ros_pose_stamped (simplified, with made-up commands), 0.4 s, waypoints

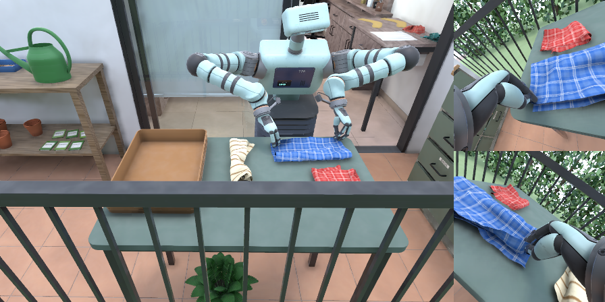R 622 -124 842, 12 28 -95, 98 14 16, 0, tips 12 46 99, 20 42 104, 3 43 103. L 574 114 841, 19 -24 -95, -80 -61 0, 0, tips 11 -47 99, 16 -36 101, 3 -44 104. Base. Camera 1523 -262 1468, -81 -4 -59, -4 100 -2
right_pose: {position: {x: 0.6222, y: -0.1242, z: 0.8421}, orientation: {x: -0.639, y: -0.753, z: -0.146, w: 0.047}}
right_gripper: {position: 0.0000}
right_thumb: {thumb_x: 0.0124, thumb_y: 0.0457, thumb_z: 0.0994}
right_index: {index_x: 0.0205, index_y: 0.0422, index_z: 0.1038}
right_middle: {middle_x: 0.0031, middle_y: 0.0433, middle_z: 0.1031}
left_pose: {position: {x: 0.5738, y: 0.1136, z: 0.8405}, orientation: {x: 0.885, y: -0.439, z: 0.139, w: 0.066}}
left_gripper: {position: 0.0000}
left_thumb: {thumb_x: 0.0106, thumb_y: -0.0469, thumb_z: 0.0990}
left_index: {index_x: 0.0159, index_y: -0.0357, index_z: 0.1011}
left_middle: {middle_x: 0.0028, middle_y: -0.0441, middle_z: 0.1043}
base: {forward: 0.0000, left: 0.0000, turn_left: 0.000}

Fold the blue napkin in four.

right_pose: {position: {x: 0.6182, y: -0.1249, z: 0.8425}, orientation: {x: -0.643, y: -0.753, z: -0.126, w: 0.062}}
right_gripper: {position: 0.0204}
right_thumb: {thumb_x: 0.0128, thumb_y: 0.0200, thumb_z: 0.1054}
right_index: {index_x: 0.0163, index_y: 0.0548, index_z: 0.1059}
right_middle: {middle_x: 0.0031, middle_y: 0.0522, middle_z: 0.1054}
left_pose: {position: {x: 0.5699, y: 0.1097, z: 0.8405}, orientation: {x: 0.875, y: -0.461, z: 0.131, w: 0.069}}
left_gripper: {position: 0.0195}
left_thumb: {thumb_x: 0.0143, thumb_y: -0.0193, thumb_z: 0.1051}
left_index: {index_x: 0.0177, index_y: -0.0513, index_z: 0.1050}
left_middle: {middle_x: 0.0032, middle_y: -0.0538, middle_z: 0.1054}
base: {forward: -0.0001, left: 0.0000, turn_left: 0.000}
